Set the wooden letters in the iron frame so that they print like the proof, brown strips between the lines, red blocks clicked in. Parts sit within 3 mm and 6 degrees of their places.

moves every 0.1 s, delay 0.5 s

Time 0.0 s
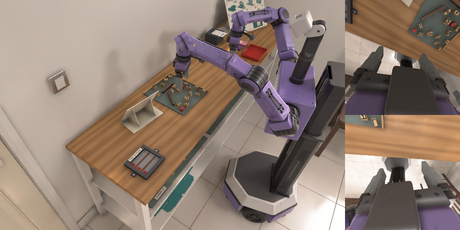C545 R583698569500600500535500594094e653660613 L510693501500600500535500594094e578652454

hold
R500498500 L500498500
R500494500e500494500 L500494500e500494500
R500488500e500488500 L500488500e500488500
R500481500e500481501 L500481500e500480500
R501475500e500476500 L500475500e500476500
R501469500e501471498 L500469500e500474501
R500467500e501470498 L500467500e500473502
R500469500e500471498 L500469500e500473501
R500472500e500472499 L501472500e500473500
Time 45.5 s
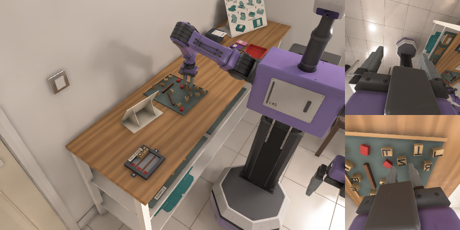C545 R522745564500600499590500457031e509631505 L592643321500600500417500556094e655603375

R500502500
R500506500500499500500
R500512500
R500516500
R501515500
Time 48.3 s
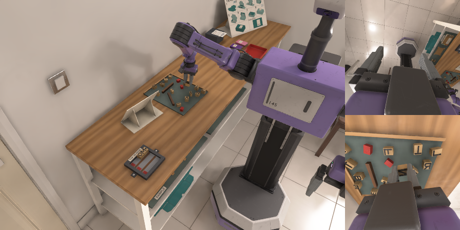C545 R521741562500600500592500462024e508629501 L592643321500600500417500556094e655603375

R464493426499454500500e523487448
R463494426499454500500e524490452
R463496426499454500500e523494457
R463497425499454500500e522497461
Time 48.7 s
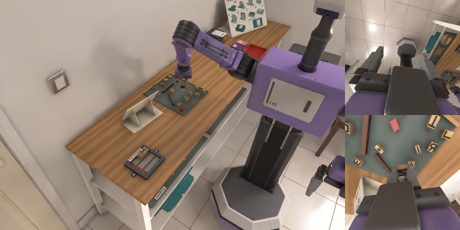C545 R511736542500600501600500504024e512620484 L592643321500600500417500556094e655603375

R463499426499454500500e520501465
R463500426499454500500e517504469
R463501426499454500500e514507472
R463503425500454500500e511510475
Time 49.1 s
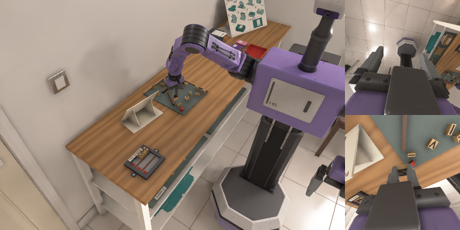C545 R499733518500600501584499555024e519615465 L592644321500600500417500556094e655603375

R463504425499454501500e507514478
R463506426499454500500
R463507426499454500500
R463508426500454500500
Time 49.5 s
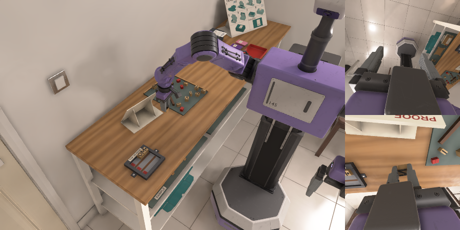C545 R486732493500600500543499590024e526616452 L592644321500600500417500556094e655603375

R464510427499455501500e493528486
R465513430499456501500
R469520438499461501500
R473525448499467501500
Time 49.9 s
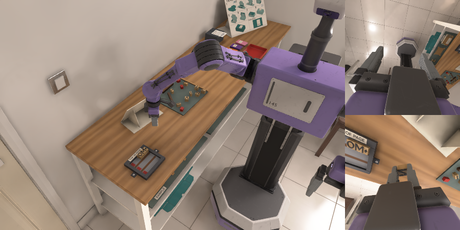C545 R474734468500600500491500600024e529620444 L593644321500600500417500556094e655603375

R481522465499478500500
R488514480499487501500
R494506492
R498501497500498501500
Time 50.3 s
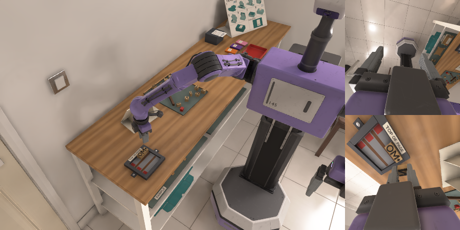C545 R462737443501600501442500581024e527629439 L592643321500600500417500556094e655603375

hold
hold
hold
hold
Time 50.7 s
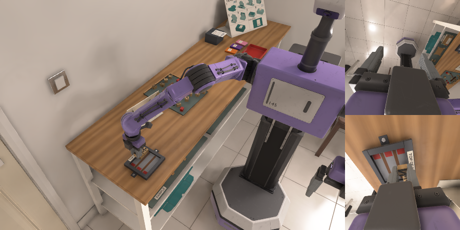C545 R455744429500600500419500559024e522640438 L592644321500600500417500556094e655603375

R500500501
hold
R500500501
R500500501
